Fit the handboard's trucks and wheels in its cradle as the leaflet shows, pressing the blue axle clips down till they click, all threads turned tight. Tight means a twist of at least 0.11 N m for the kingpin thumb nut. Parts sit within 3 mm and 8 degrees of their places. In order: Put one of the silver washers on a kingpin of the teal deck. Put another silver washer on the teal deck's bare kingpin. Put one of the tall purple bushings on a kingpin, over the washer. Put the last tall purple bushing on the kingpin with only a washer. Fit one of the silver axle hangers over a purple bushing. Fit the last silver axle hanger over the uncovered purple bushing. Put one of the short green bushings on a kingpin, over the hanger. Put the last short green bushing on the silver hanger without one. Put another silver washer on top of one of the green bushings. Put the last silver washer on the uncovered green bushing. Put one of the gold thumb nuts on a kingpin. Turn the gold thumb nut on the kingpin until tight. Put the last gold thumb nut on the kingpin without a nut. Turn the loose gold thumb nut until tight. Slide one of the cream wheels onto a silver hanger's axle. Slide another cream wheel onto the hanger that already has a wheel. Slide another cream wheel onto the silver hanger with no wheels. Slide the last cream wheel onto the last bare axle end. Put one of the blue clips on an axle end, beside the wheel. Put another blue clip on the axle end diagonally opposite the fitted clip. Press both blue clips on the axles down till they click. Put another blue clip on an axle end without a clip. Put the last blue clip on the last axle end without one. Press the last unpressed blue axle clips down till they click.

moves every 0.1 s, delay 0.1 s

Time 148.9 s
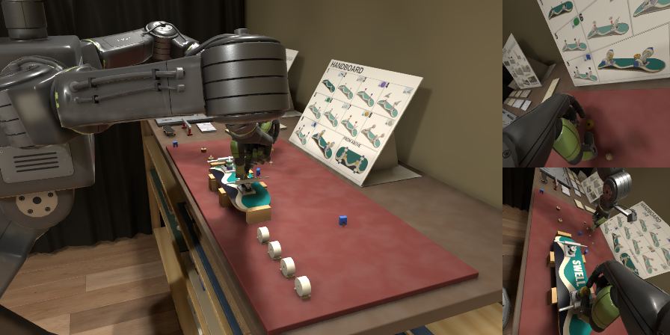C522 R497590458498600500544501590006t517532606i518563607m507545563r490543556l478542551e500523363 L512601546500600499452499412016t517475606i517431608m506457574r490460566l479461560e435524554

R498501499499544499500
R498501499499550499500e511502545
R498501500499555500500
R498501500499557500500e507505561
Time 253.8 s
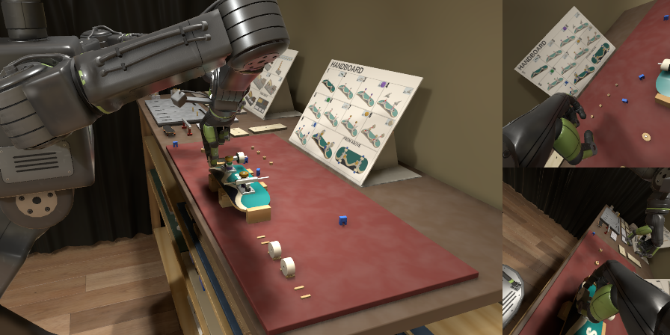C522 R477589486499600499465500594012t515528624i515565625m506545563r490543556l478542551e501511396 L481577549500600500400500499013t518473606i518433608m506456574r490460566l479461559e384528570

Rt500499500i500501500
Rt500497500i500503500
Rt500496500i500504500
hold
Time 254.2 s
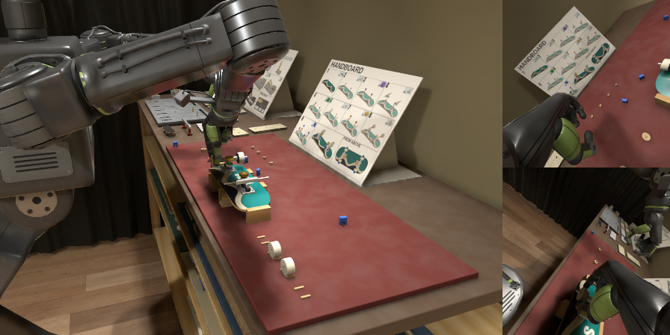C522 R477589486499600499465500594018t515524624i515569625m506545563r490543556l478542551e501511396 L481577549500600499400500499013t518473606i518433608m506456574r490460566l479461559e384528570

Ri500503500m500499503r500499502l500499501
Rm500499506r501497503l501497503
R499497498t500498500i500503500m500498507r500498506l500499504
R499490499m500500506r500499504l500500505
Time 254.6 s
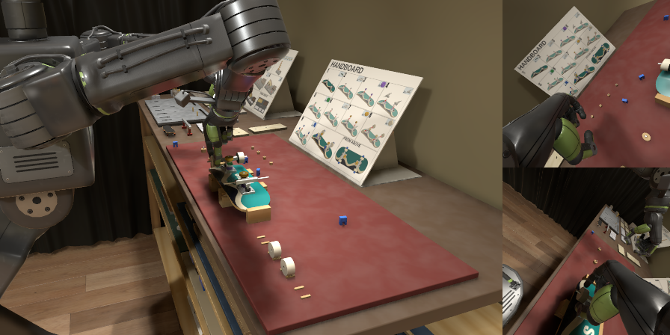C522 R477589486499600499465500594019t515523624i515571625m506543568r490540559l478540553e501511396 L481577549500600499400500499013t518473606i518433608m506456574r490460566l479461559e384528570

R499482499t500498501m500500505r500500503l501499505
R500474497m500500502r500500502
R501471493m500500502r500500502l501499503e497489489
R506479482r500500502e498492480
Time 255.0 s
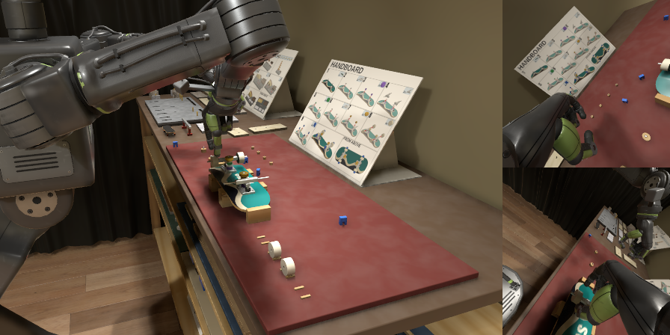C522 R478579485499600499465500594022t515521625i515573625m506543573r490540563l479539559e500507392 L481577549500600499400500499013t518473606i518433608m506456574r490460566l479461559e384528570

R511492470r500500502
R516501458m500500501r500500502
R519504450e497512450
R520505446e493513447
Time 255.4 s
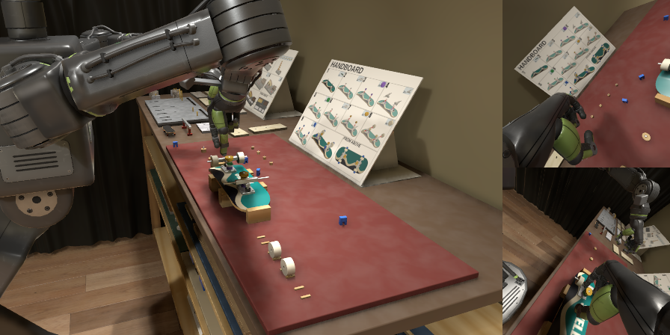C522 R486578466499600500465500594022t515521625i515573625m506543574r490540566l479539560e500510374 L481577549500600499400500499013t518473606i518433608m506456574r490460566l479461559e384528570

R520505445e489515445
R520505447e486517449
R520505446e482518451
R520505447e479517455
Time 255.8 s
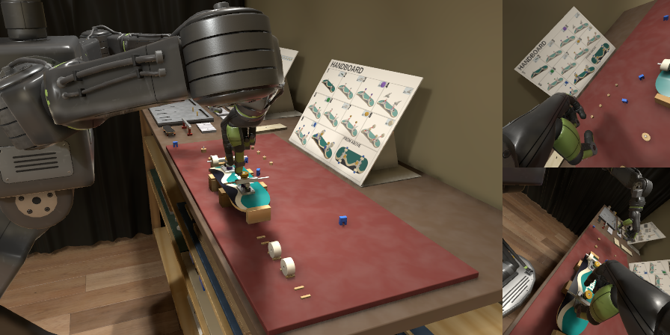C522 R494581446499600500465500594022t515521625i515573625m506543574r490540566l479539560e494517352 L481577549500600499400500499013t518473606i518433608m506456574r490460566l479461559e383528570

R521505446500501500500e476516458
R521505446e475515463
R521505446e475514468
R521505447e476513473
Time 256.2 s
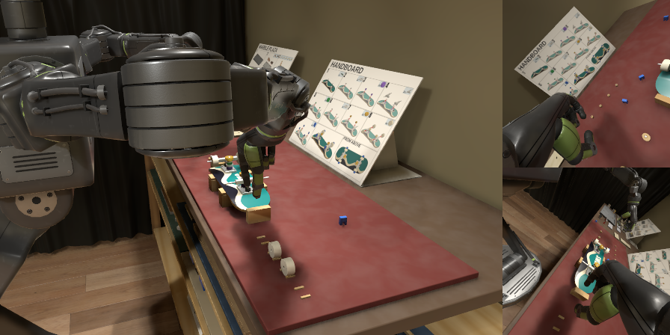C522 R503583423499600500466499594022t515521625i515573625m506543574r490540566l479539560e483524334 L481577549500600500400500499013t518473606i518433608m506456574r490460566l479461559e383528570

R521505446e477511477
R521505447
R520506450
R517509457
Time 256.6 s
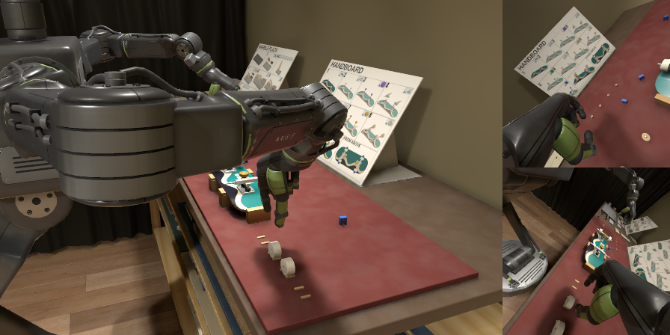C522 R513586398499600501466499594022t515521625i515573625m506543574r490540566l479539560e473529325 L481577549500600500400500499013t518473606i518433608m506456574r490460566l479461559e384528570

R512513467
R507515481
R503514493
R500508499
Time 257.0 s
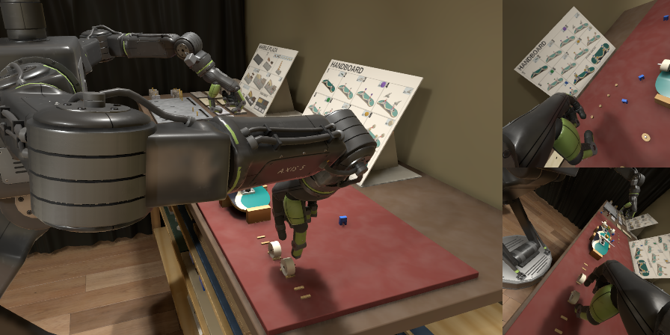C522 R516592391498600500466499594022t515521625i515573625m506543574r490540566l479539560e471531323 L481577549500600500400500499013t518473606i518433608m506456574r490460566l479461559e384528570

R499502500
hold
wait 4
R499498501
hold
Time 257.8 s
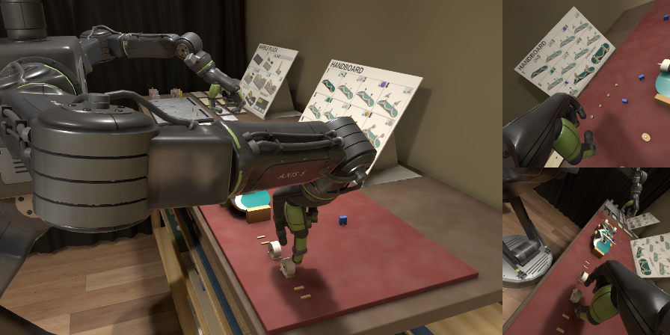C522 R516593391499600500466500594022t515521625i515573625m506543574r490540566l479539560e471531323 L481577549500600500400500499013t518473606i518433608m506456574r490460566l479461559e384528570

hold
hold
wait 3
R498508501
R497516502
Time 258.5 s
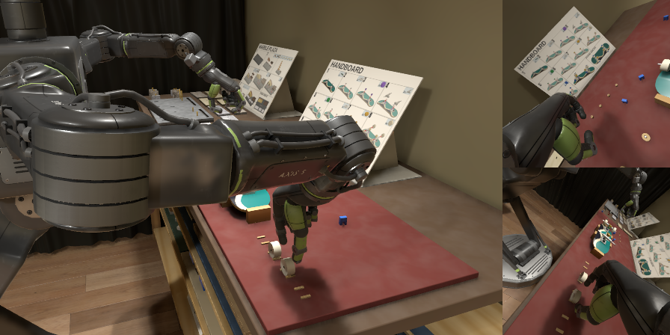C522 R516595391498600500466500594022t515521625i515573625m506543574r490540566l479539560e472531324 L481577549500600500400500499013t518473606i518433608m506456574r490460566l479461559e384528570

R497519502
R498516501t500506500i500495500
R499510500
Rt500506500i500495500
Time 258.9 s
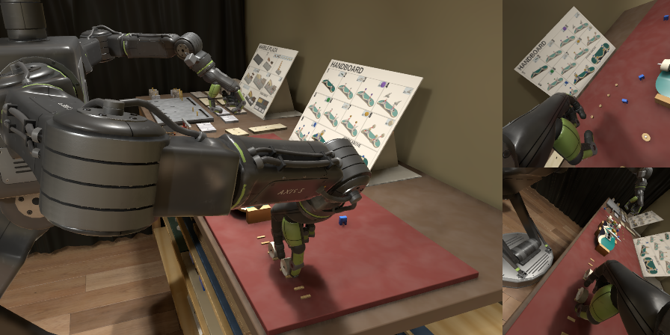C522 R515601392498600500466500594015t515526625i515569625m506543574r490540566l479539560e473533324 L481577549500600500400500499013t518473606i518433608m506456574r490460566l479461559e384528570

Rt500506500i500495500
R499499500t500505500i500495500
Rt500501500i500499500
Rt500506498i501494498m500500499r500500499l500500499
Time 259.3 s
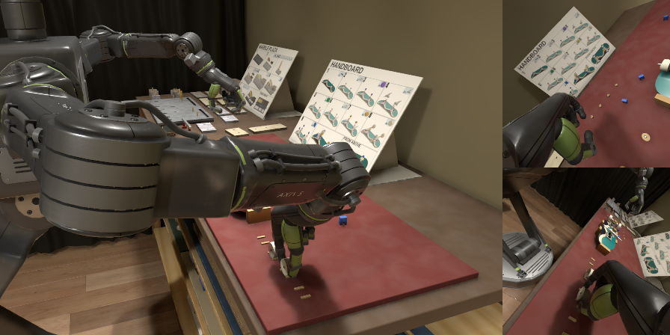C522 R515601392499600500466500594012t515528625i515568626m506543574r490540566l479539560e473533324 L481577549500600500400500499013t518473606i518433608m506456574r490460566l479461559e384528570

Rt501512496i502488496m500500497r500500497l500500497
Rt501515495i502485496l501500497
Rm500500497r500500497
R499498499m500500497r500500497l501501497
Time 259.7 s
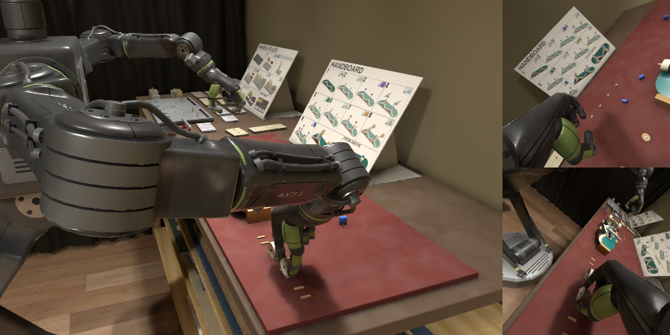C522 R515601392499600500466500594010t515530624i515567625m506543571r490540563l479539557e473533324 L481577549500600500400500499013t518473606i518433608m506456574r490460566l479461559e384528570

R499494499m500500497
R499487500m500500497r500500497l500500498
R499477501m500500497r500501497l500500498e497492499
R499470503
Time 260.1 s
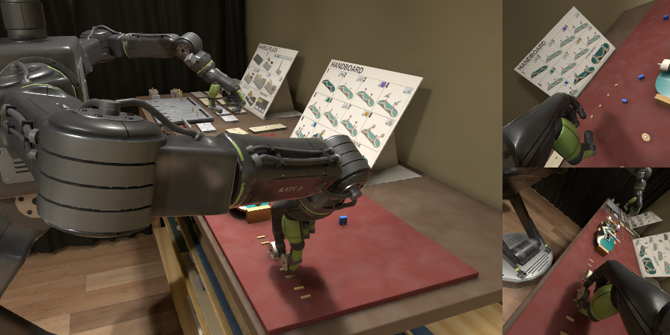C522 R515594392499600500466500594010t515530624i515567625m507543567r490540559l479540553e472532324 L481576549500600500400500499013t518473606i518433608m506456574r490460566l479461559e384528570

R499472513m500500497r500501498l500501498
R498480525
R498484540
R498485550m500501498r499501499l500501499
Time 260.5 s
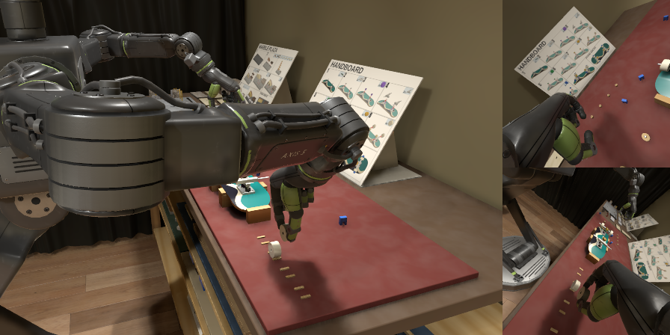C522 R515586405499600500466500594010t515530624i515567625m507543564r490541557l479541552e476528328 L481577549500600500400500499013t518473606i518433608m506456574r490460566l479461559e384528570

R498486553e528486528
R497486555500500500500e528484532
R497485555m500501500r500502499e527485535
R497486554e525487537
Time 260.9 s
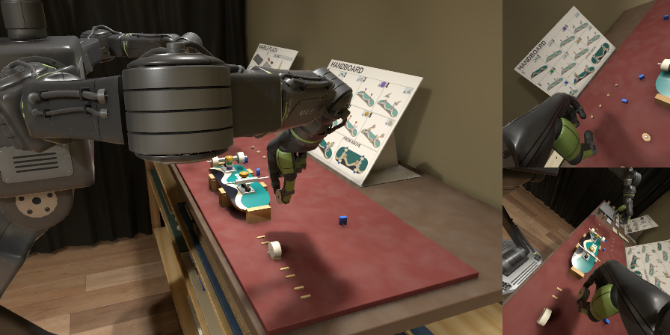C522 R514580429498600499466501594011t515530624i515567625m507545563r490543556l478542551e488522341 L481577549500600500400500499013t518473606i518433608m506456574r490460566l479461559e384529570

R497485554e523487539 L499498499
R497487554e521488542
R498495552e519492543
R498505547e516497541
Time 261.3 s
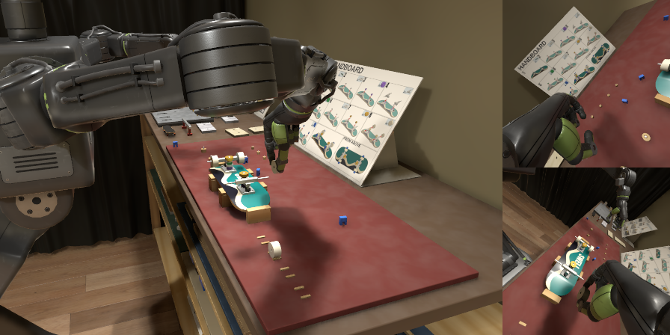C522 R513577449498600499466500594011t515530624i515567625m507545563r490543556l478542551e497517360 L481577549500600500400500499013t518473606i518433608m506456574r490460566l479461559e383528570

R498519533
R498529519
R499527507
R500518500
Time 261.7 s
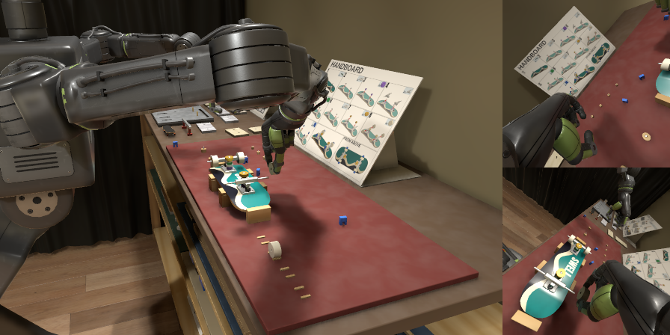C522 R513587460498600499466500594011t515530624i515567625m507545563r490543556l478542551e501521369 L481577549500600499400500499013t518473606i518433608m506456574r490460566l479461559e383528570

R500509498
hold
hold
hold
hold
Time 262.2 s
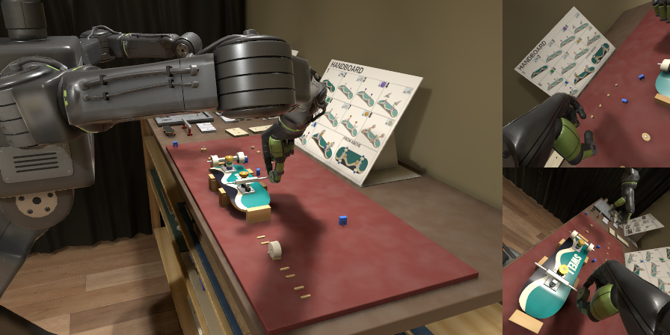C522 R513589460499600499466500594011t515530624i515567625m507545563r490543556l478542551e502522369 L481577549500600499400500499013t518473606i518433608m506456574r490460566l479461559e383528570

hold
R500499498
hold
R499499498
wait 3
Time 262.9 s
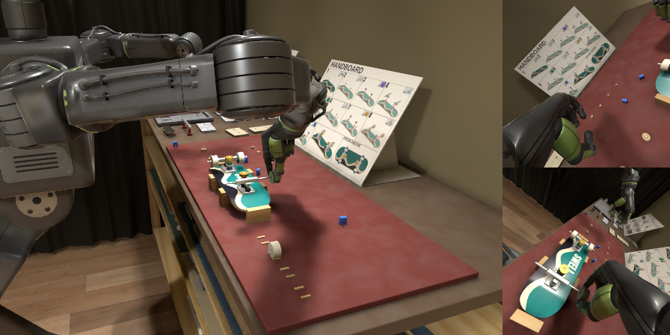C522 R513589460499600499466500594011t515530624i515567625m507545563r490543556l478542551e502522369 L481577549500600499400500499013t518473606i518433608m506456574r490460566l479461559e383528570

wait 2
R497498498t501512497
R494498497
R493499496
R494499496500499500500
hold
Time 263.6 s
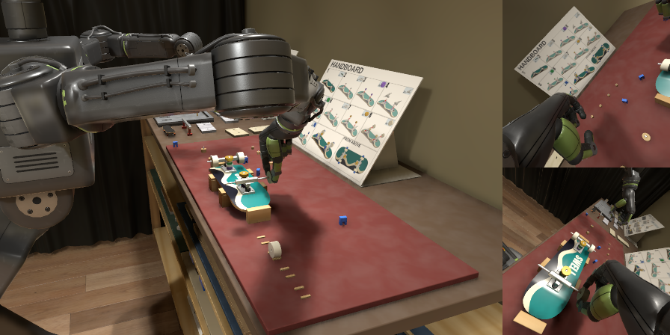C522 R511589459499600499466500594011t515529624i515566625m507545563r490543556l478542551e501522368 L481577549500600499400500499013t518473606i518433608m506456574r490460566l479461559e383528570

R498499499
hold
hold
hold
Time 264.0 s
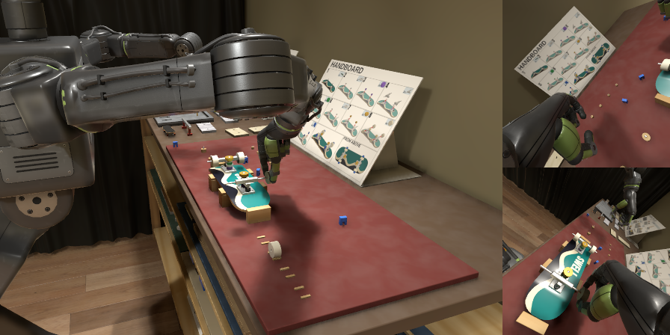C522 R510589459499600499465500594011t515529624i515566625m507545563r490543556l478542551e501522368 L481577549500600499400500499013t518473606i518433608m506456574r490460566l479461559e383528570

R494499497
R489499495e498495496
R487499494e497494493
R489499495t501510497i501489497e498496495
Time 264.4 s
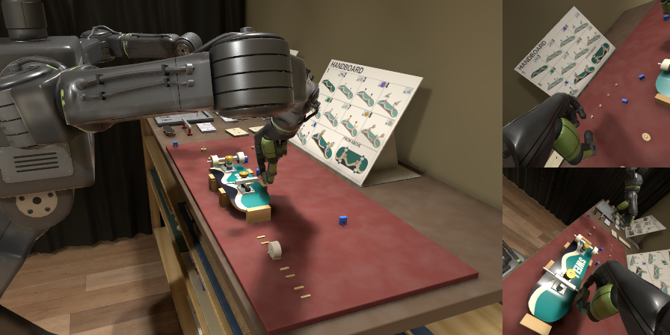C522 R507589458499600499465500594011t515529624i515566625m507545563r490543556l478542551e500520366 L481577549500600499400500499013t518473606i518433608m506456574r490460566l479461559e383528570

R494499497t500503499i500496499
R498499498t500499500i500501500
Rt500497500i500503500
Rt500496500i500505500
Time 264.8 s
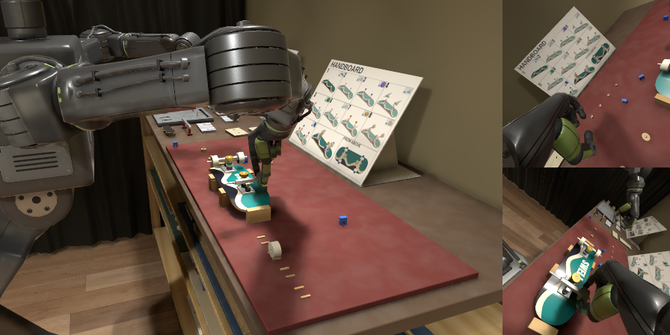C522 R505589457499600499465500594014t515527624i515568625m507545563r490543556l478542551e500520365 L481577549500600499400500499013t518473606i518433608m506456574r490460566l479461559e383528570

hold
Rt500497500i500501500m500499503r500499502l500499501
Rt500498500m500499507r500498505l500499504
R499498499t500497500i500501500m500498507r500499504l500499503
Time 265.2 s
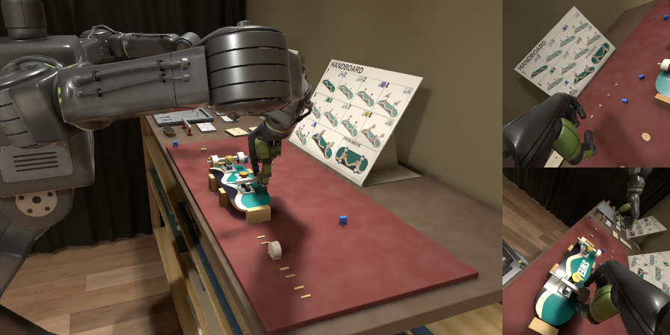C522 R505589457499600499465500594019t515524624i515571625m507544565r490543557l478541552e500520365 L481577549500600499400500499013t518473606i518433608m506456574r490460566l479461559e383528570

R499491499m500500506r500498506l501499505
R499482498m500500505r500499505l500500503
R500473497m500500502r500499504l500500503
R500470493m500500502r500500502l500500502
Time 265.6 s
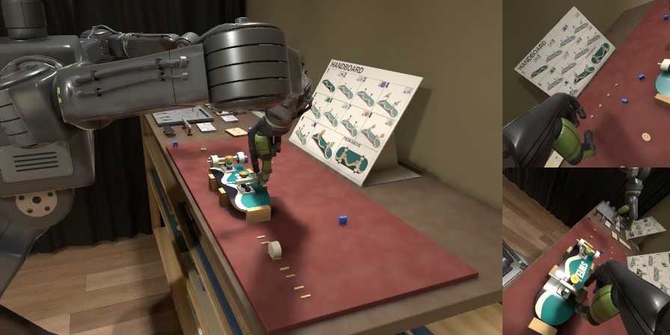C522 R505582457499600499465500594021t515521624i515573625m507543573r490540564l478540557e499517364 L481577549500600499400500499013t518473606i518433608m506456574r490460566l479461559e383528570

R501481481r500500502e492493484
R503495468r500500501e489500474
R504505455e485508464
R505509446l501499501e481513459
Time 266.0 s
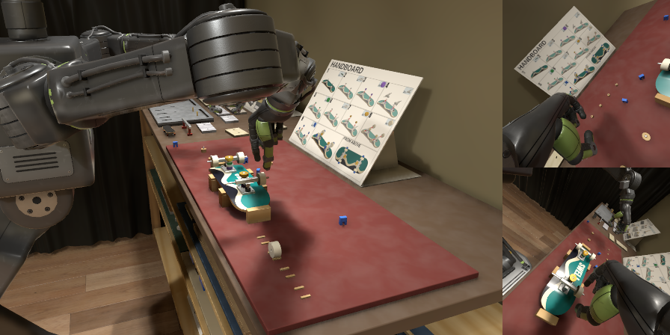C522 R507578447499600499465500594022t515521624i515573625m507543574r490540566l478540559e495517353 L481577549500600499400500499013t518473606i518433608m506456574r490460566l479461559e383528570

R505510442e476514456
R505510442
R505510443
R505511446
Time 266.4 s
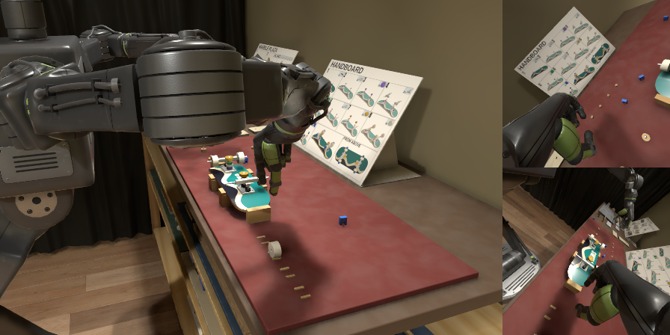C522 R509583420499600500466500594022t515521624i515573625m507543574r490540566l479539560e483524335 L481576549500600500400500499013t518473606i518433608m506456574r490460566l479461559e383528570

R504514454
R503517464
R502517479
R501515491
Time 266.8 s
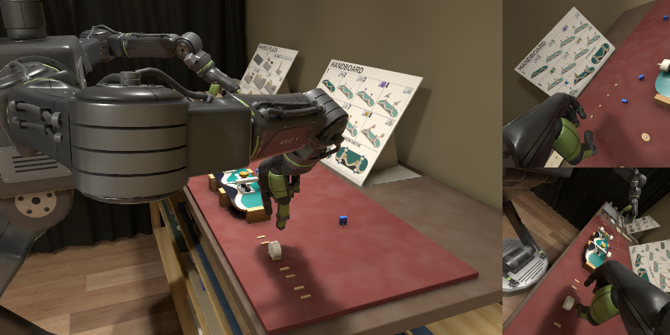C522 R511590404498600500465500594022t515521624i515573625m507543574r490540566l479539560e476529327 L481576549500600500400500499013t518473606i518433608m506456574r490460566l479461559e384528570

R500508498e501499501
R499502500e501497501
hold
hold
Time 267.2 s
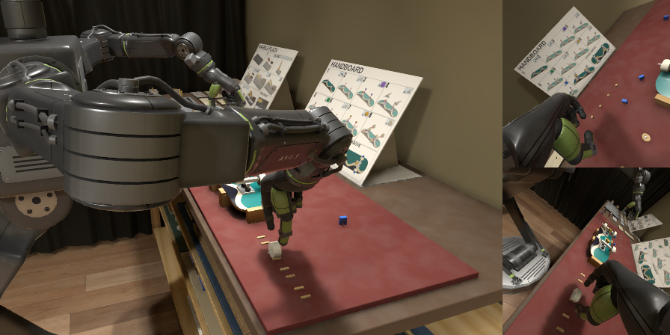C522 R511593404498600499465500594022t515521624i515573625m507543574r490540566l479539560e476529327 L481577549500600500400500499013t518473606i518433608m506456574r490460566l479461559e384528570

hold
R499499500
R499499501
hold
R499499501
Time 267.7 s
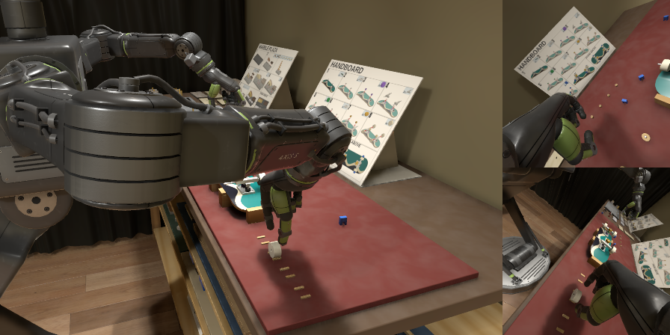C522 R511593404498600499465500594022t515521624i515573625m507543574r490540566l479539560e476529327 L481577549500600500400500499013t518473606i518433608m506456574r490460566l479461559e384528570

hold
hold
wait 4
R498508500
R497516501500501500500
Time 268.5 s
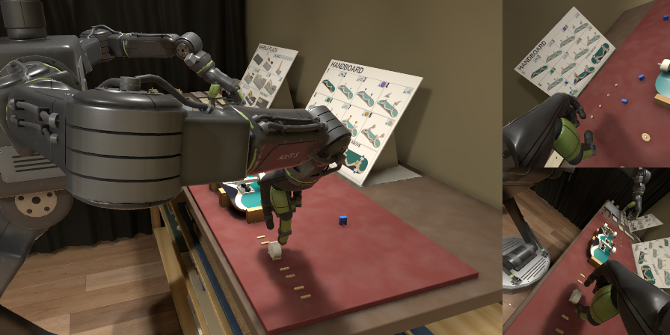C522 R511593404499600499465500594022t515521624i515573625m507543574r490540566l479539560e476529327 L481577549500600500400500499013t518473606i518433608m506456574r490460566l479461559e384528570

R497519502
R498516501t500505500i500495500
R499510500
Ri500495500
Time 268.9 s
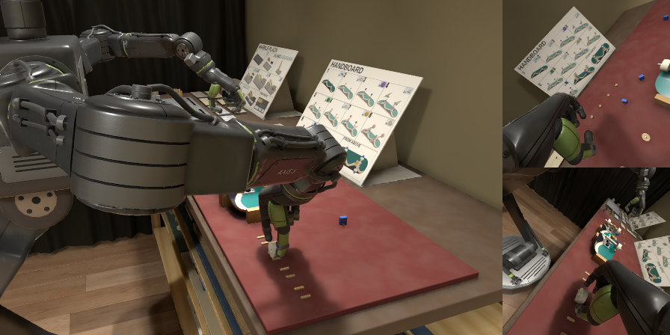C522 R510601405498600499466500594018t515523624i515570625m507543574r490540566l479539560e477531328 L481577549500600500400500499013t518473606i518433608m506456574r490460566l479461559e384528570

Rt500504500i500495500
R499499499i500494500
Rt500504500i500499500
Rt501502500i501495499
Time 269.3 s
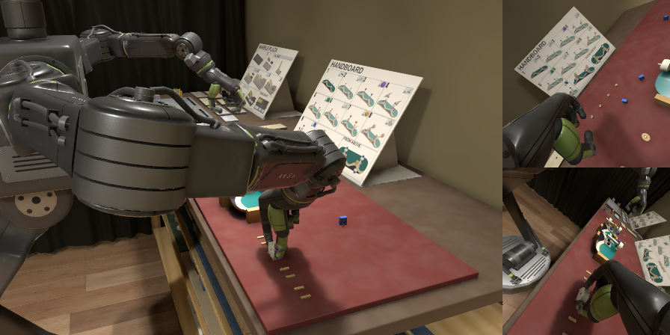C522 R510601405498600499466500594013t515527624i515567626m507543574r490540566l479539560e477531328 L481577549500600500400500499013t518473606i518433608m506456574r490460566l479461559e384528570

Rt501507498i502490497m500500498r500500498l500500498
Rt501512497i502484496m500500497r500500497
Rt501513496i502484495m500500497l501500497
Rt501513496m500500497r500500497
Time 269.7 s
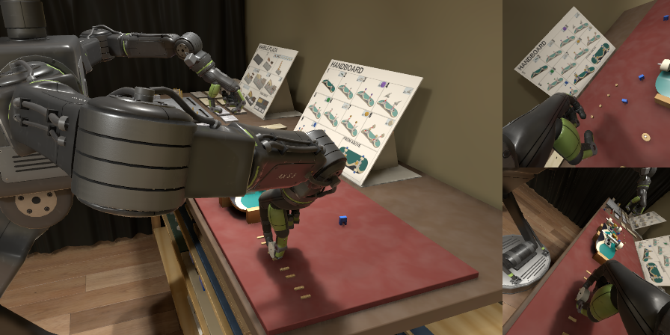C522 R510601405498600499466500594011t515528624i515565625m507544571r490540563l479539557e477531328 L481577549500600500400500499013t518473606i518433608m506456574r490460566l479461559e384528570

Rm500500497r500500497l501501497
Rm500500497r500500497
Rm500500497r500500497l500500498
Rm500500497r500500497l500500498
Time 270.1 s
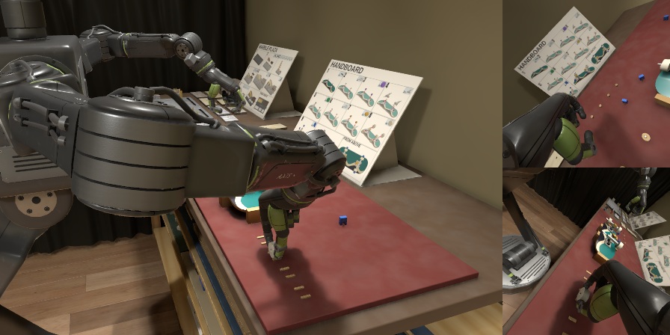C522 R510601405498600499466500594011t515528624i515565625m507544568r490540560l479540554e477531328 L481577549500600500400500499013t518473606i518433608m506456574r490460566l479461559e384528570

hold
Rm500500497r500501498l500501498
hold
L499499499500499500500t500499500i500501500
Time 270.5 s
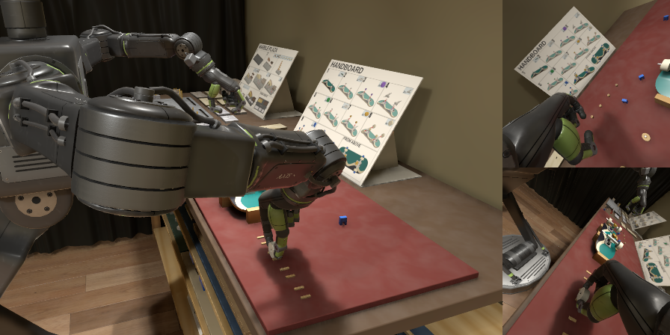C522 R510601405498600499466500594011t515529624i515565625m507544564r490541557l479540552e477531328 L481577549500600500400500499013t518473606i518433608m506456574r490460566l479461559e384528570

R499495499m499501499r499501499l500501499 L501502495500496500500
R499489500 L503506490500493500500
R499481501 L507512482500487501500
R498477504t501514497r500501499 L510517476500481501500
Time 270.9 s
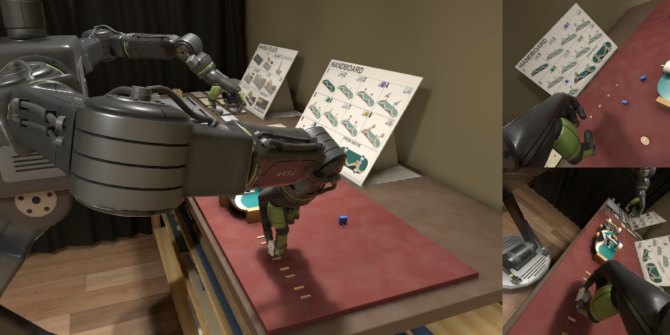C522 R510598405498600499466500594011t515528624i515565625m506545563r490542557l478541551e477530328 L482579546500600499400500491011t518472606i518434608m506457574r490460566l479461559e388528570

R493480514 L512519472500478500500e537494497
R487484525e509490509 L513520471500476499500
R482484536e514487514 L513520471501476499500
R479482545e519486520 L512521471500477499500
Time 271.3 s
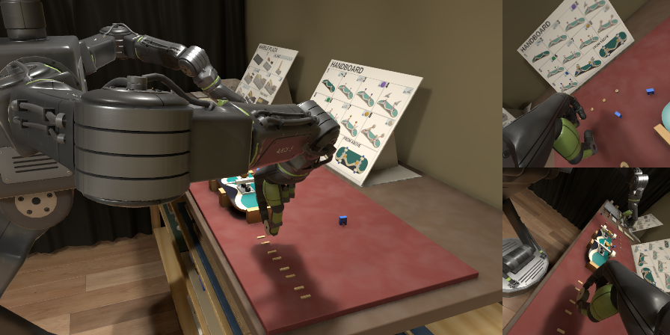C522 R507590412498600499466500594011t515528624i515565625m506545563r490542556l478541551e480526331 L488588534499600500409499459011t518472606i518434608m506457574r490460566l479461559e407526568

R477482548e521485524 L511518475500479499500
R476482548e521483527 L509515480500483500500
R476482547e521482531 L504513487500490500500
R476482545e519481533 L501511494500495500500
